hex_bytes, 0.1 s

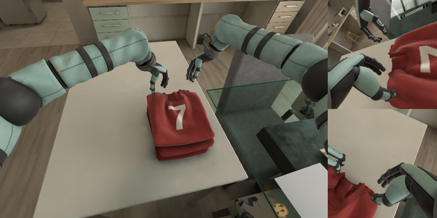R 121 379 474, -30 81 -51, -20 47 86, 26, tips 13 20 104, 18 58 105, 4 59 105. L -8 384 418, -3 99 -17, -63 -15 -76, 49, tips 13 -9 104, 18 -70 106, 3 -70 105. Base. Head -8 38. Camera 504, 2 77 63, 100 -3 0

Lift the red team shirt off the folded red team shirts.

800800800800800800AB780080080080080080080080080080B8128018177AA8DD645800800800800800800800800800800800800800800
